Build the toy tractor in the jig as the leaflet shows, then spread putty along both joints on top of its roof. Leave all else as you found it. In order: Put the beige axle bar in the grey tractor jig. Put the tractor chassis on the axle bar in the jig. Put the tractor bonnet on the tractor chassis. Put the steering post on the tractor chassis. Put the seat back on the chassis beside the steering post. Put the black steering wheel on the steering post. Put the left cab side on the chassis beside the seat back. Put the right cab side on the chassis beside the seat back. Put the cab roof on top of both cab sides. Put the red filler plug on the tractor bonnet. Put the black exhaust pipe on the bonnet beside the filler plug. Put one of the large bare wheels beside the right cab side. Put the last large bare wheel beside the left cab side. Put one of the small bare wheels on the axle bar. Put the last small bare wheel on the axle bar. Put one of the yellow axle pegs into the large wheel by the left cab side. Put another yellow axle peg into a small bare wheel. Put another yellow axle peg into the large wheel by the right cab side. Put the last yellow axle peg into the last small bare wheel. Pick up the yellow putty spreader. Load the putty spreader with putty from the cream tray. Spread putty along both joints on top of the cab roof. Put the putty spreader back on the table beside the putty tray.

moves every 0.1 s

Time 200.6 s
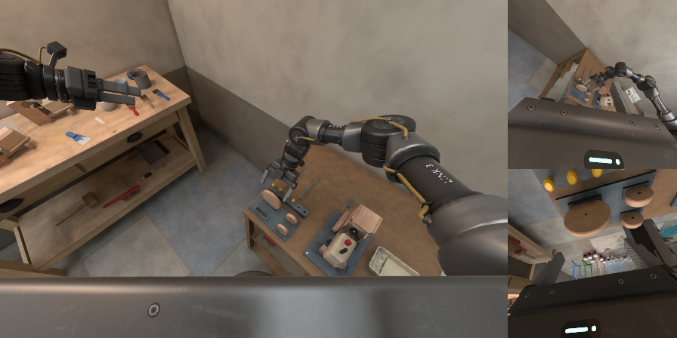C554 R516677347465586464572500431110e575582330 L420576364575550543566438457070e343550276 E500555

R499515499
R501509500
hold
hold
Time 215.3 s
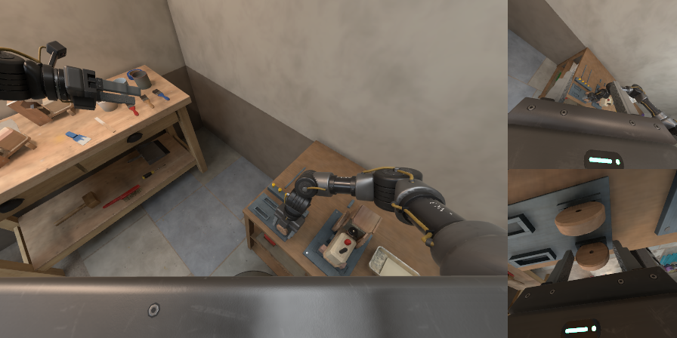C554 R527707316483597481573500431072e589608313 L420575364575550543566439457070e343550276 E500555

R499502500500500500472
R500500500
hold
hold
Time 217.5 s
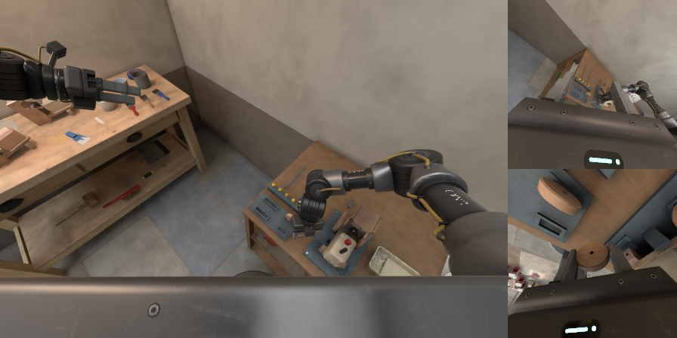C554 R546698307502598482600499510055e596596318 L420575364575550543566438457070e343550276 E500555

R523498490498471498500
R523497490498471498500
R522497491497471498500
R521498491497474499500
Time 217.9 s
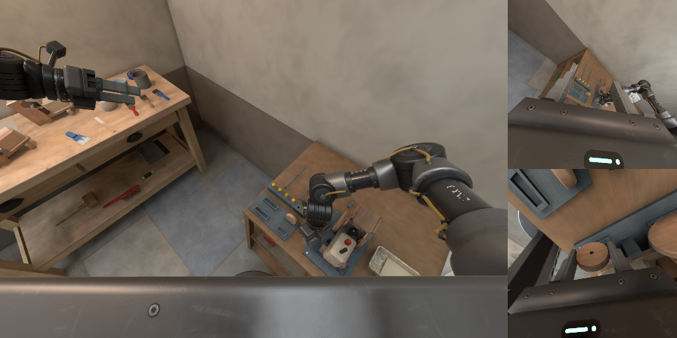C554 R556697303513598482584498554055e596593319 L420575364575550543566439457070e343550276 E500555

R518499493497478499500
R513503494497485499500
R508508496498492499500
R505512497
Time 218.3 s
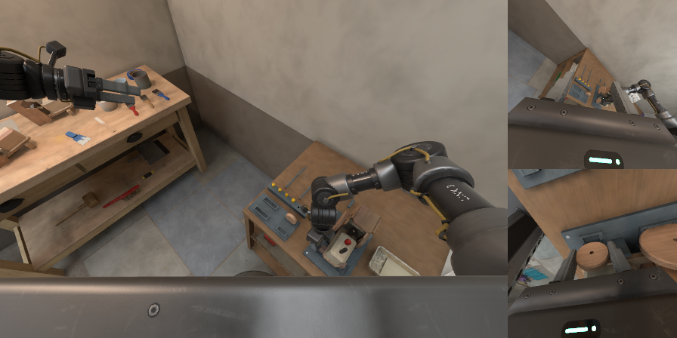C554 R562698301518597482570500571055e597593319 L420575364575550543566439457070e343550276 E500555

R503512497500499500500
R501508498
hold
hold
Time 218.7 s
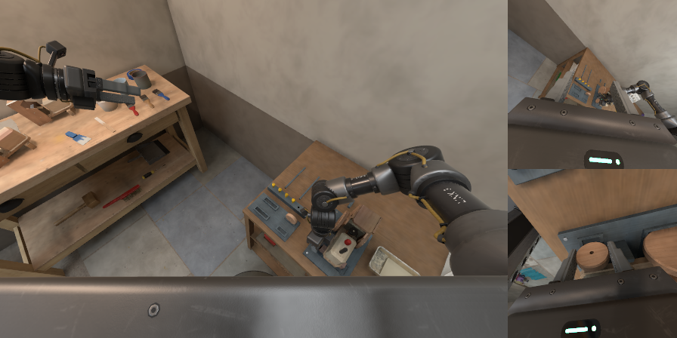C554 R562701300518597483569500572055e596595318 L420575364575550543566439457070e343550276 E500555

hold
R500501500
R501503499501500501500
R501505498
R501506498
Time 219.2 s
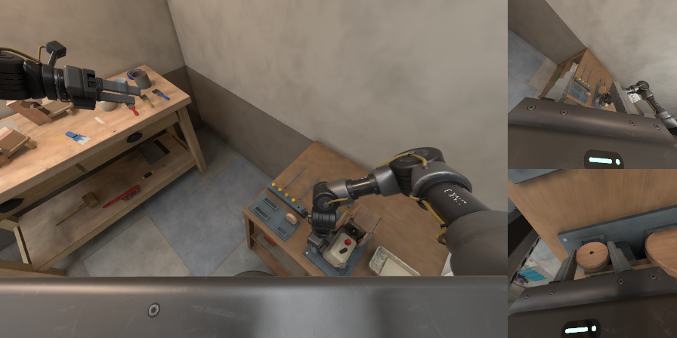C554 R563703299518597483569500572055e597596317 L420575364575550543566439457070e343550276 E500555

R501506499
R501506500
R500505500
R500506499
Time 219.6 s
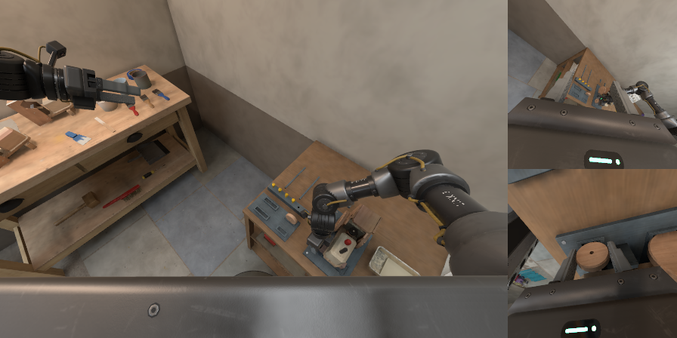C554 R563705299518597483569500572055e597598316 L420575364575550543566439457070e343550276 E500555

R500506499
R500506500
R500500500
hold
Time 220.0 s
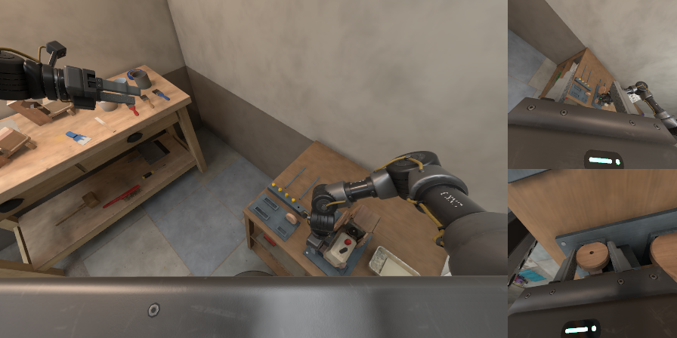C554 R563706299518597483569500572055e597598316 L420575364575550543566439456070e343550276 E500555

hold
hold
hold
hold
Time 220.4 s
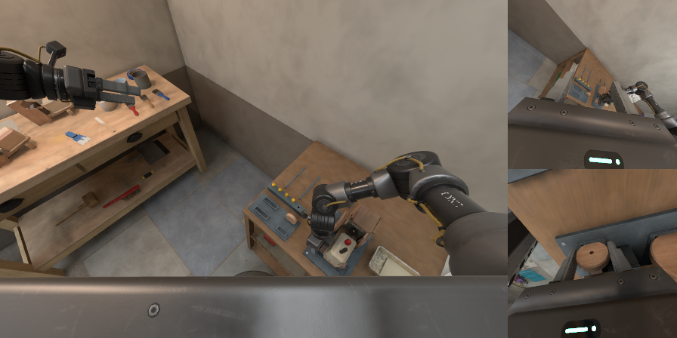C554 R563706299518597483569500572055e597598316 L420575364575550543566439457070e343550276 E500555

R500500500500500500511
hold
hold
hold
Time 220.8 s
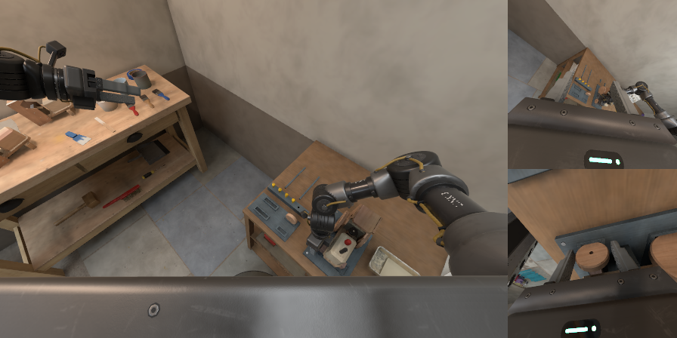C554 R563706299518597483569500572066e597598316 L420575364575550543566439457070e343550276 E500555

hold
R500495500
R500487500
R500476500
R500467500
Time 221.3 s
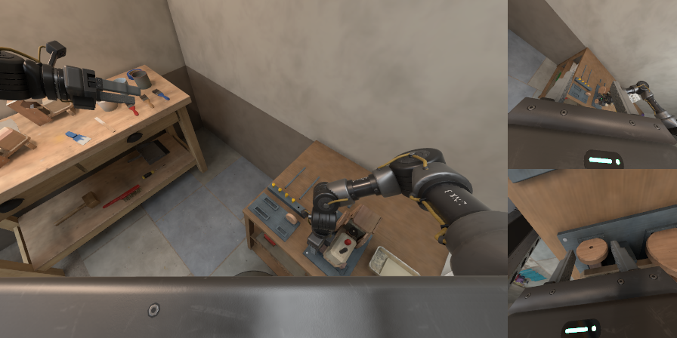C554 R563703299517597483569500572066e598596317 L420575364575550543566439457070e343550276 E500555

R498468502500503501500
R495477505500508501500
R492488509500516502500
R488495514499523503500
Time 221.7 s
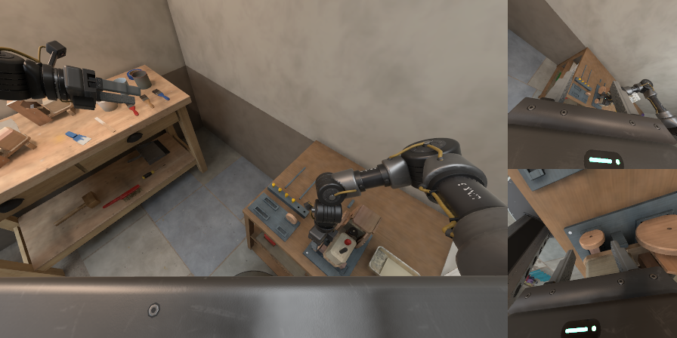C554 R561691301514597482577501564066e601589319 L420575364575550543566439456070e343550276 E500555

R485499516499528504500
R483499517498530504500
R483499517497530503500
R483498518496530503500
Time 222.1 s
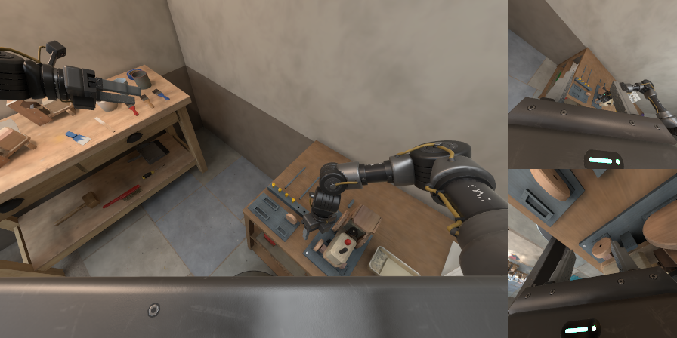C554 R554691308501597476596506528066e604590317 L420575364575550543566439457070e343550276 E500555

R483498518495530503500
R483498518494531503506e502501498
R483498518493530502500
R484498518492530501500
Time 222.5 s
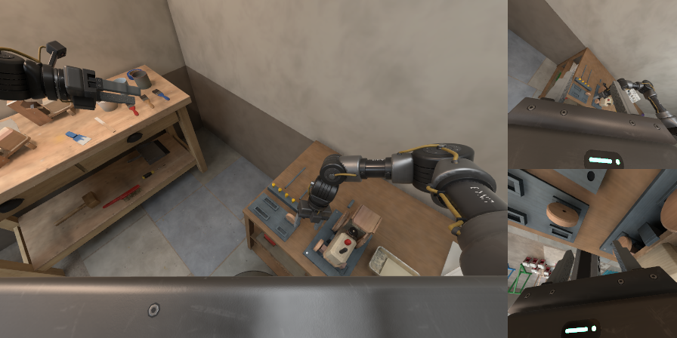C554 R548690315486595471598510486072e605591316 L420575364575550543566439457070e343550276 E500555

R483498517491530501500
R483498518490529501500
R483497517489528501500
R484498517489526500500
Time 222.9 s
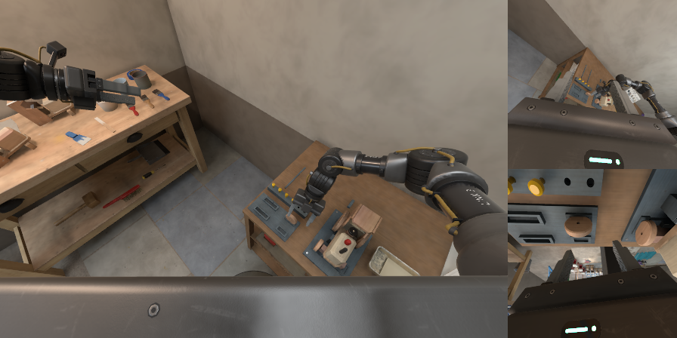C554 R541689322472590467584506446072e602594316 L420576364575550543566439457070e343550276 E500555

R488499513491520500500
R492502508494513500500
R496506504497507500500
R498510502
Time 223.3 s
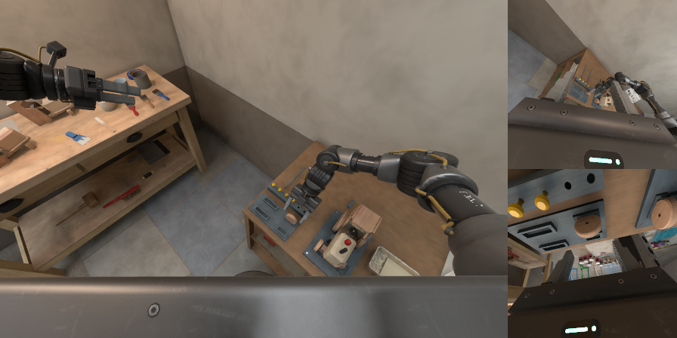C554 R537690326465587465571500429072e600596316 L420576364575550543566439457070e343550276 E500555

R500509500
hold
R501501500
hold
hold
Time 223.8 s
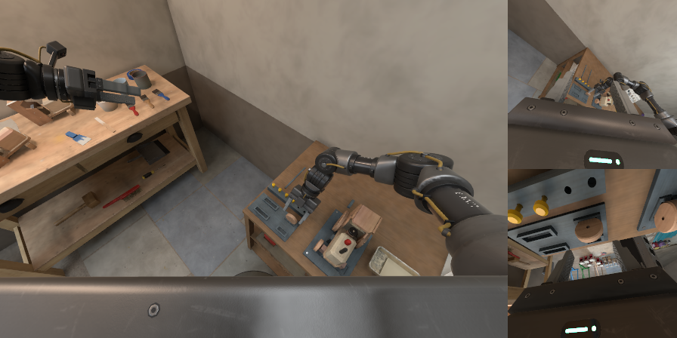C554 R537692326465587465571500429072e599597316 L420576364575550543566439457070e343550276 E500555

R500507500
R500514501500499500500
R500521500
R500522501
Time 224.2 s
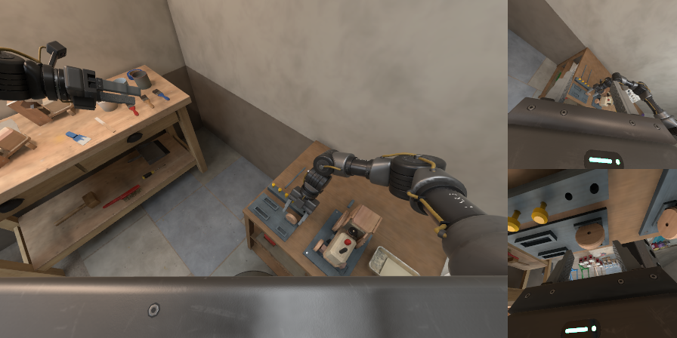C554 R537697327465587464571500430072e595600316 L420575364575550543566439457070e343550276 E500555

R501523500
R500521500
R500516500500500500500
R500511500
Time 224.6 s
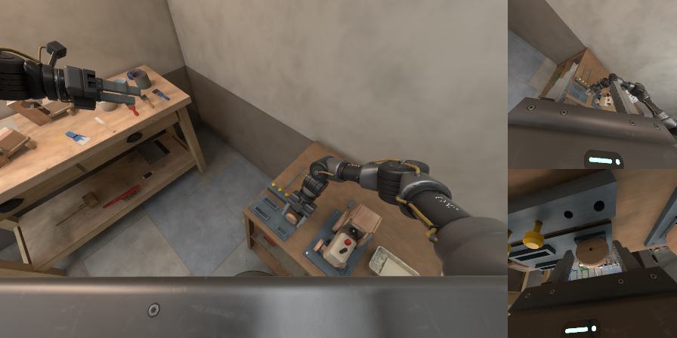C554 R537706327465586464571500430072e590604315 L420576364575550543566439457070e343550276 E500555

hold
R500502500500500500472
hold
hold
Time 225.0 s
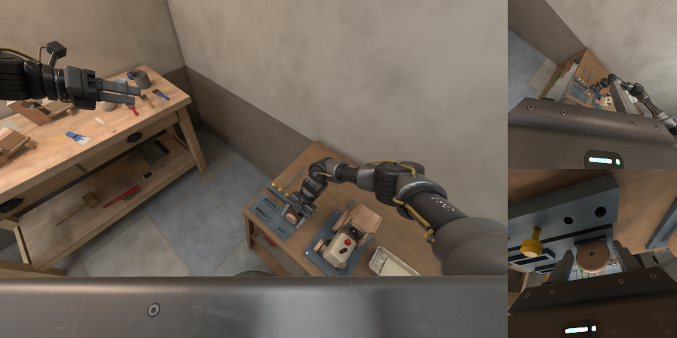C554 R537707327465586464571500430066e589605315 L420576364575550543566439457070e343550276 E500555

hold
hold
hold
R500498500
R500492499
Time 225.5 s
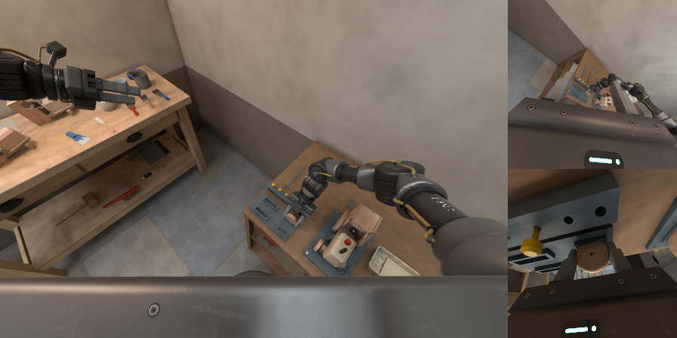C554 R537707327465587464571500430055e589605315 L420576364575550543566439457070e343550276 E500555

R500484500
R500477500
R501473499
R501477498500501500500
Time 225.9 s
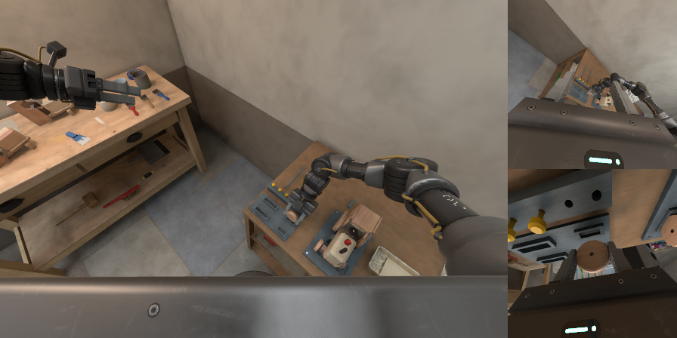C554 R537699327465587464571500430055e595601316 L420576364575550543566438457070e343550276 E500555

R503482495501502500500
R507476489502506500500
R512463482503511500500e550482482
R519452476503515501500
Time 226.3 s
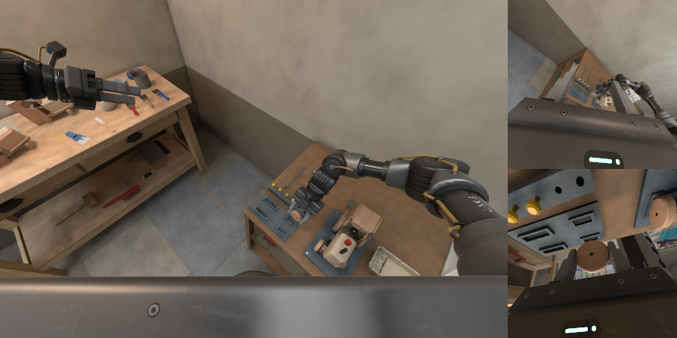C554 R540688323463588470565502424055e608596311 L420576364575550543566438457070e343550275 E500555

R523449472503518502500
R528450471502521503500
R533453470501523504500
R539459468499526505500
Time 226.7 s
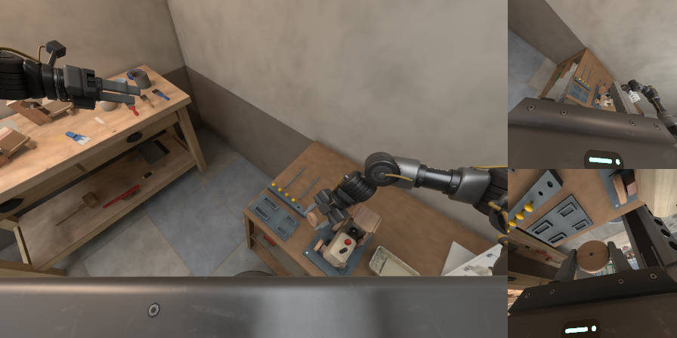C554 R551668312454588485542507409055e633586294 L420575364575550543566438456070e343550276 E500555

R543465466497529505500
R546474465495531505500
R546482465495531504500
R545494465494530503500
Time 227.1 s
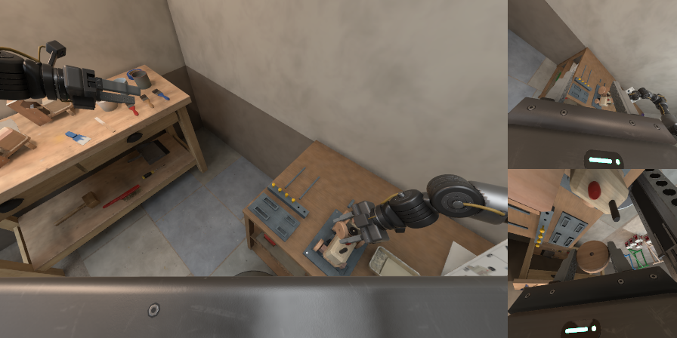C554 R566657300447585500507504400055e651571265 L420575364575550543566438456070e343550276 E500555

R541504465494530501500
R535518467495530500500
R529531469496530498500
R523548473498529497500
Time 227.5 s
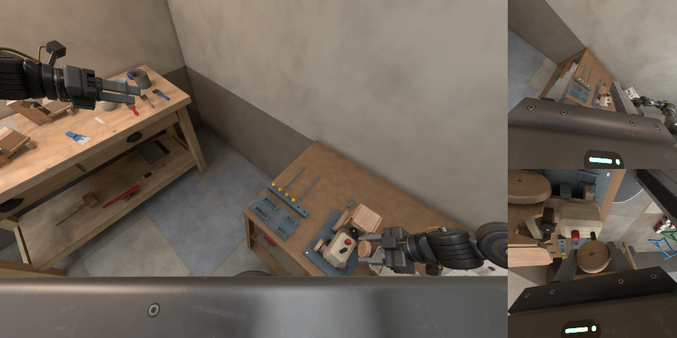C554 R583662285450585517461496408055e656561247 L420575364575550543566438456070e343550276 E500555

R515559478500526496500
R506564484501521496500
R500561489501516497500e487553513
R497546495502510498500
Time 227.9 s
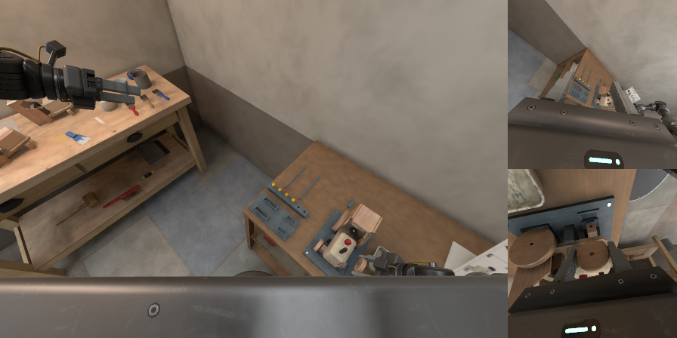C554 R586686278462587531435498424055e652577249 L420575364575550543566439457070e343550276 E500555

R496530499502506499500
R496521500
R497519502500501499500
R497518502
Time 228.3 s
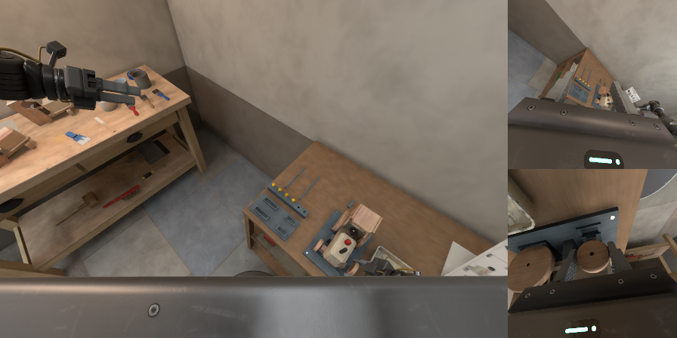C554 R585697278464587535430500428055e649587251 L420575364575550543566439457070e343550276 E500555

R497516503
R498510502
hold
hold
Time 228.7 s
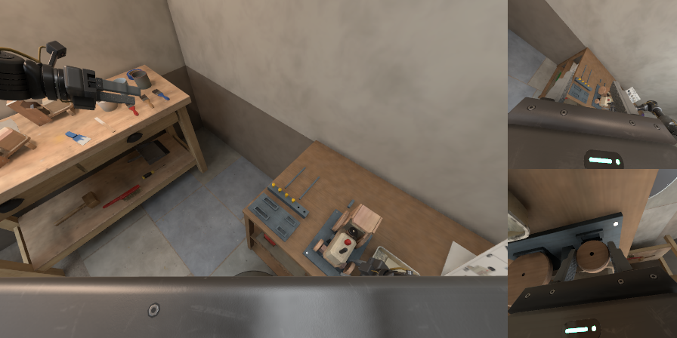C554 R584701278465587534430500428055e647590252 L420575364575550543566439457070e343550276 E500555

hold
R500501500
R499503502
R498504502
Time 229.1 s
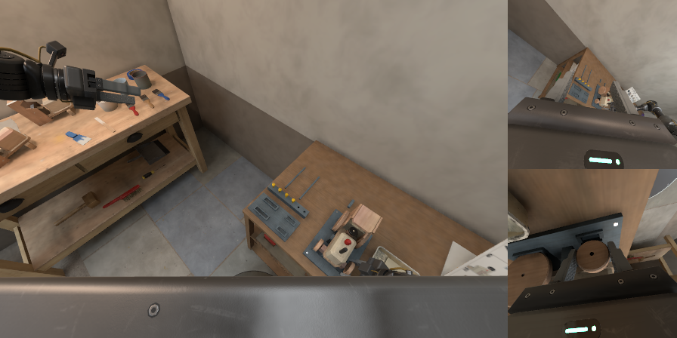C554 R584702279465587534430500428055e647591252 L420575364575550543566439457070e343550276 E500555

R499505501
R500506500
R500506500
R499506500
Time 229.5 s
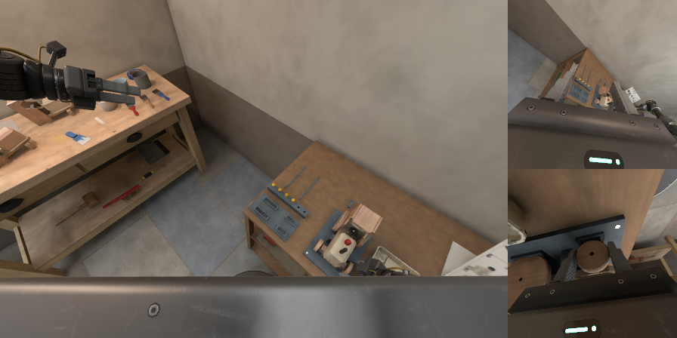C554 R584704279465587534430500428055e646593253 L420575364575550543566439457070e343550276 E500555

R499506500
R500506500
R500506500
R500505500
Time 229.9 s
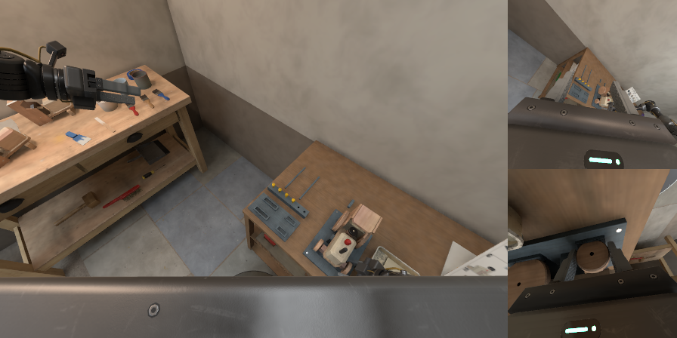C554 R584706279464587535430500428055e646594253 L420575364575550543566439456070e343550276 E500555

R500500500
hold
hold
hold
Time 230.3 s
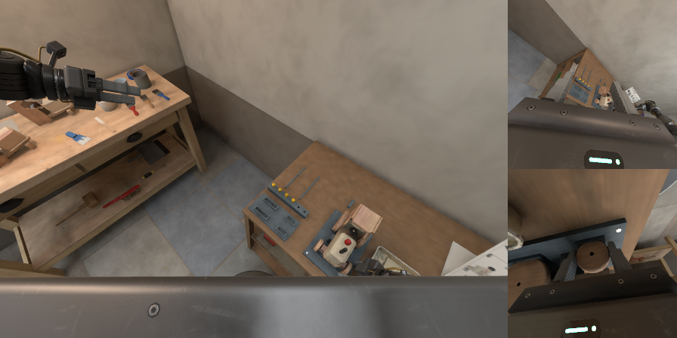C554 R584706279465587534430500428055e646594253 L420575364575550543566439457070e343550276 E500555

hold
hold
R500500500500500500511
hold
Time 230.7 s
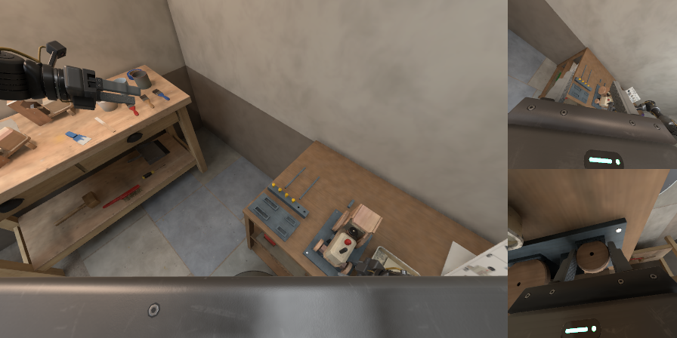C554 R584706279465587534430500428056e646594253 L420575364575550543566439457070e343550276 E500555

hold
hold
R500497500
R500491500
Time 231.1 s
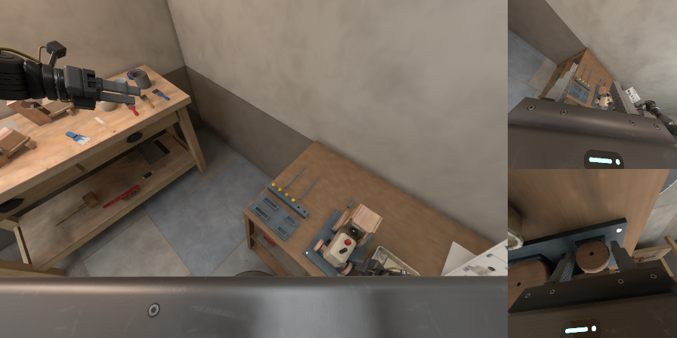C554 R584706279465587534431500428066e646594253 L420575364575550543566439457070e343550276 E500555

R500480500
R500467500
R500459500
R500459500
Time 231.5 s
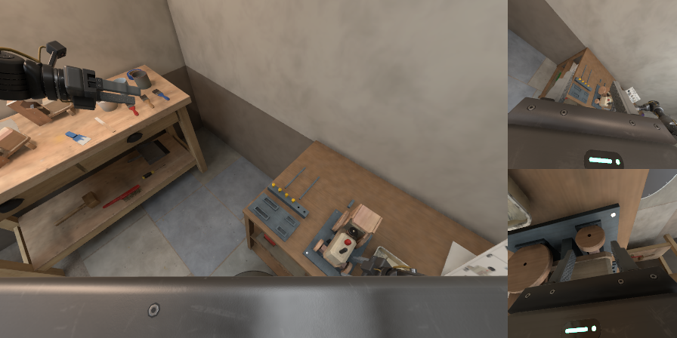C554 R584694279465587534430500428066e650585251 L420575364575550543566439457070e343550276 E500555

R500467500
R500479500
R499483501500499501500
R497476502502497503500
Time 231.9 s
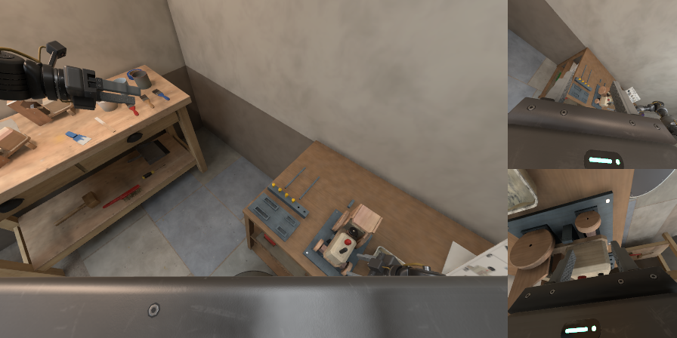C554 R584684279464587534431500428066e653577249 L420575364575550543566439457070e343550276 E500555

R495464507504495505468
R490453512505492507500
R484450522506489507500
R477454532507486507500
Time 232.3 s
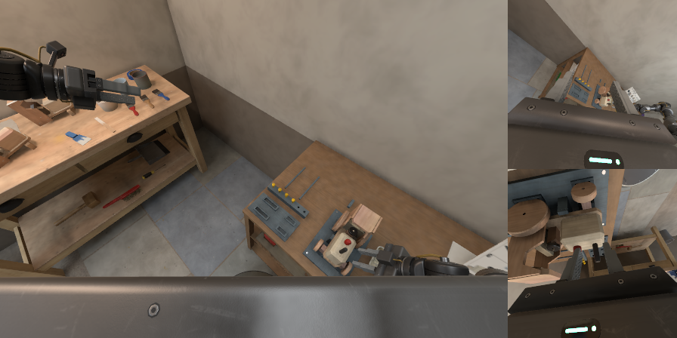C554 R580666284454581536439500421034e655565246 L420575364575550543566439456070e343550276 E500555

R471466541506484507500
R468478548505482506500
R466489552503481504500
R467498553502481502500e485530551
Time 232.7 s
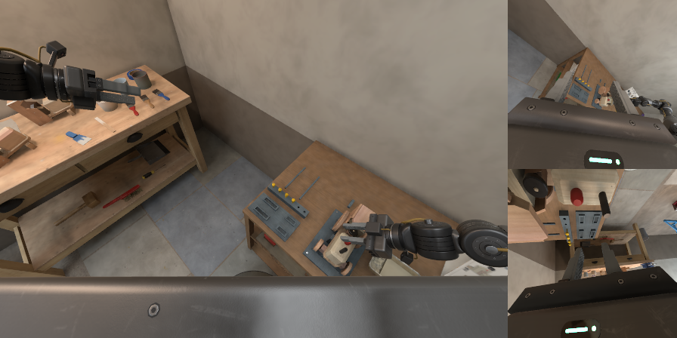C554 R568656302440575528459502409034e654569254 L420575364575550543566439457070e343550276 E500555

R467504553500481500500
R469508553499480498500
R470512552498478497500
R472517551497477496500
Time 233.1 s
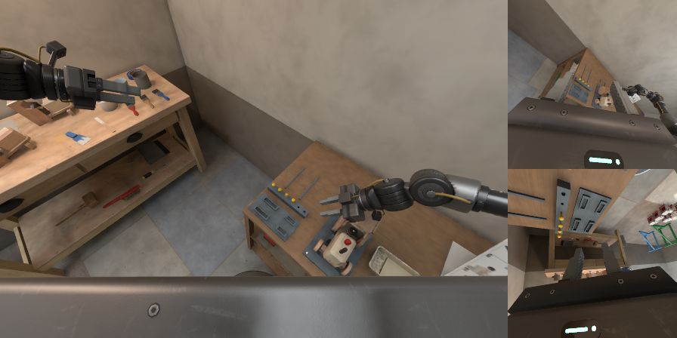C554 R555659323436576510486502401034e644580279 L420575364575550543566439457070e343550276 E500555

R474524548496478497500
R476533542496479500500
R479541535498482503500
R481547529500486505500e443522542
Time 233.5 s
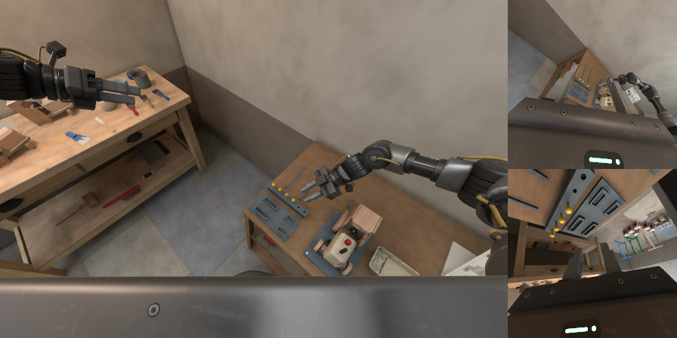C554 R546671340436575487516497401034e622589304 L420576364575550543566439457070e343550275 E500555

R485546522501490506500
R489536515501494505500
R494525509501497503500
R498518504
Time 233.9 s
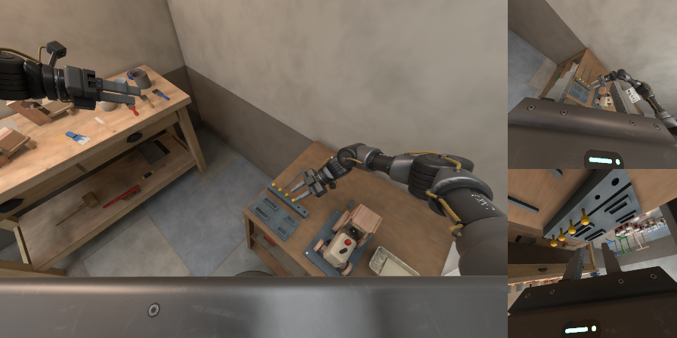C554 R540686347432571480527499404034e605596313 L420576364575550543566439457070e343550275 E500555

R501515501
R501514499
R501511500
hold
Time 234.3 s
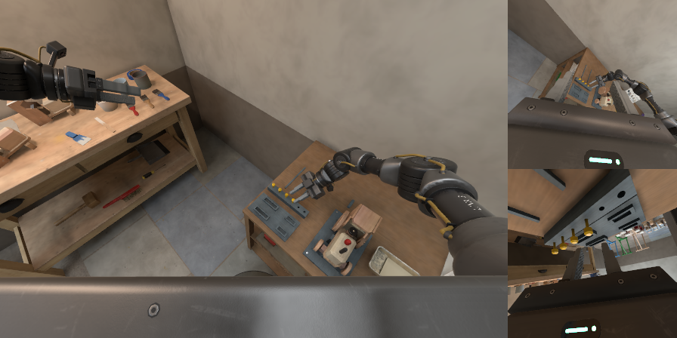C554 R540692347432571480527499404034e600599314 L420575364575550543566439457070e343550276 E500555

hold
hold
hold
R500506500
R501512500
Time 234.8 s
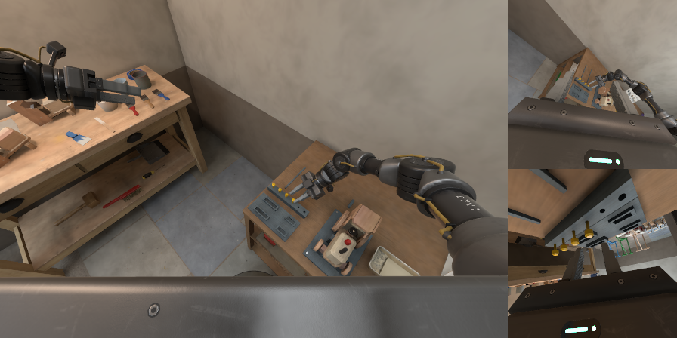C554 R540693348432571481527500404034e600600314 L420575364575550543566439456070e343550276 E500555

R500514500
R501512501501500500500
R500509500
R501507499
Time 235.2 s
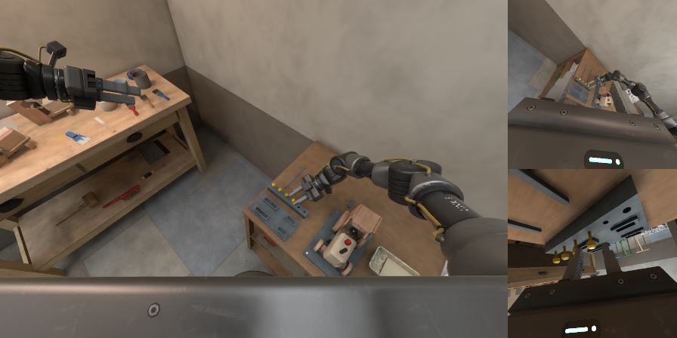C554 R541698348432571481527500404034e596602314 L420576364575550543566438457070e343550276 E500555

hold
R500501500500500500473
hold
hold
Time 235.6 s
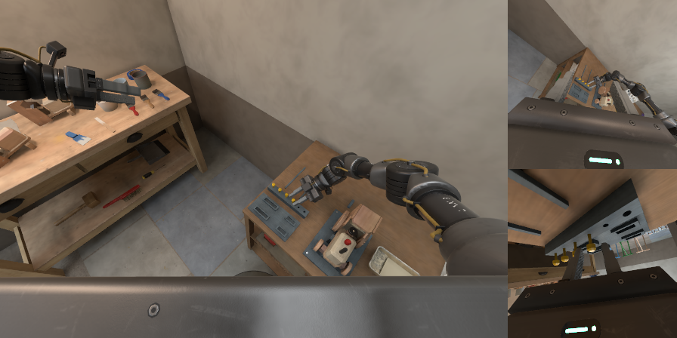C554 R541699348432571481527500404034e595603314 L420575364575550543566439457070e343550276 E500555

R500500500
hold
hold
R500499500
R500493500
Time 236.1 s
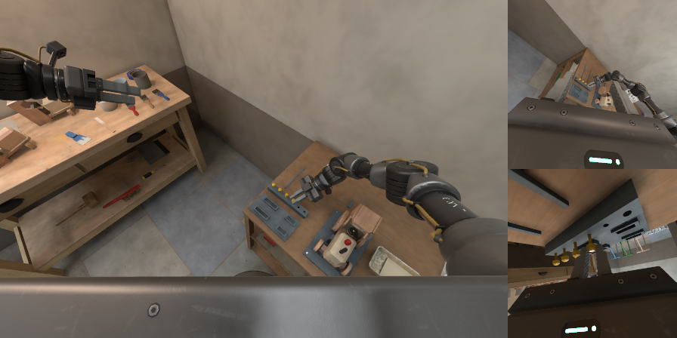C554 R541699348432571481527500404014e595603314 L420575364575550543566439457070e343550276 E500555

R500485500
R501475500
R504470500501499500500
R516472500503495500500
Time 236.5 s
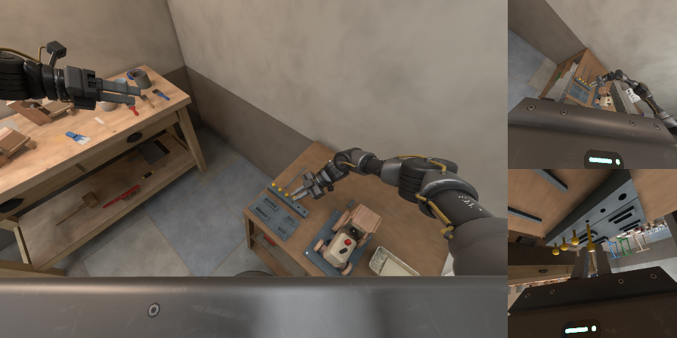C554 R541690348432571482527501404014e602598313 L420575364575550543566438457070e343550276 E500555

R529478499506491501500
R545482500511487501500
R557483499515484501500
R565485497519482501500
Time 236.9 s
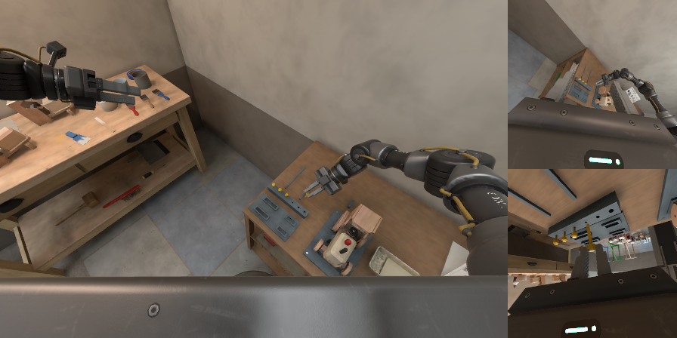C554 R557682347435573481542514410014e613589312 L420576364575550543566438457070e343550275 E500555

R566487495521482501500
R565490491522483500500
R563491487523485500500
R562493481523485500500
